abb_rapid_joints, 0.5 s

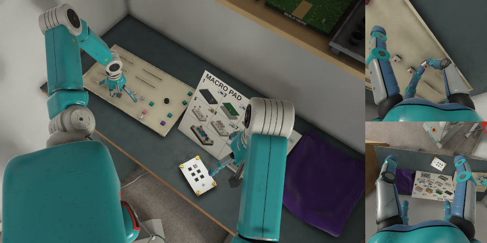R joints 122 17 -60 52 109 -115 -21, 418 35 559, 0 0 -100, -1 100 0, 126, tips 0 -73 123, 72 0 123, 0 72 123, -72 0 123. L joints 54 107 -120 101 -73 24 -144, 167 637 59, -1 0 -100, -68 -73 1, 10, tips 0 11 123, 88 0 115, 0 -13 123, -89 0 115. Torso joints 475. Base. Camera 194 -184 1245, 15 46 -88, 97 -25 4
T_ROB_R: MoveAbsJ [121.7,17.0,-60.1,52.1,108.9,-114.8,-21.0], vmax, fine, tool0;
T_ROB_R: g_MoveTo 126.1;
T_ROB_R: Set_thumb [0.0,-72.6,123.2];
T_ROB_R: Set_index [72.4,0.0,123.3];
T_ROB_R: Set_middle [0.0,72.4,123.3];
T_ROB_R: Set_ring [-72.4,0.0,123.3];
T_ROB_L: MoveAbsJ [54.3,107.3,-119.7,101.3,-73.0,24.5,-143.8], vmax, fine, tool0;
T_ROB_L: g_MoveTo 10.1;
T_ROB_L: Set_thumb [0.0,10.9,123.3];
T_ROB_L: Set_index [88.1,0.0,114.6];
T_ROB_L: Set_middle [0.0,-12.7,123.2];
T_ROB_L: Set_ring [-88.7,0.0,114.6];
Set_torso [475.2];
Set_base [0.0,0.0,0.0];

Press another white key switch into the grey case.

T_ROB_L: MoveAbsJ [54.5,107.7,-119.4,101.7,-73.5,24.8,-143.5], vmax, fine, tool0;
T_ROB_L: g_MoveTo 0.0;
T_ROB_L: Set_thumb [0.0,5.6,120.6];
T_ROB_L: Set_index [84.1,0.0,117.6];
T_ROB_L: Set_middle [0.0,-5.3,119.9];
T_ROB_L: Set_ring [-85.5,0.0,116.6];
